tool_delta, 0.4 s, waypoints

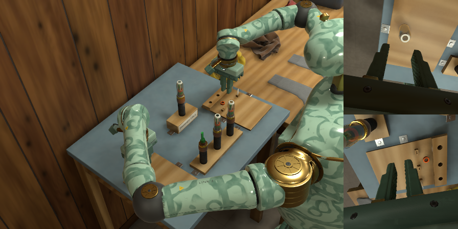R 135 933 1100, 0 100 -1, -77 0 64, 14. L -166 957 775, 0 100 0, 65 0 76, 36. Base. Camera 1097, -5 69 72, 100 8 0

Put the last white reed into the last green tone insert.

R364535585500500500500 L500500500 B500500500
